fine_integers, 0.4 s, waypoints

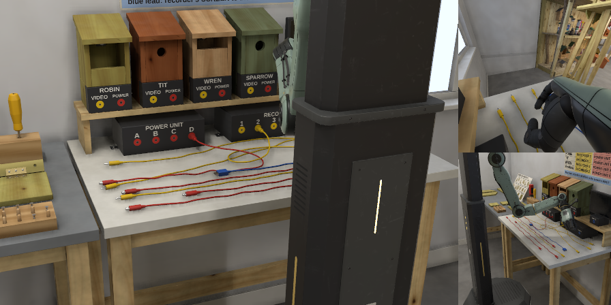R 527 -351 96, 36 -35 -87, -71 -71 -1, 12, tips 22 34 129, 23 79 131, 8 52 90, -14 48 79. Base. Camera -976 626 630, 86 -36 -36, -38 -93 1
52668,-35081,9581,26433,-10951,7122,1237,2223,3397,12874,2325,7887,13058,812,5202,8968,-1361,4837,7928,0,0,0

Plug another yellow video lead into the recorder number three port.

52073,-43822,6766,24599,-13484,6712,1236,2233,3344,12850,2330,7939,13071,811,5207,8983,-1363,4835,7938,14,0,1
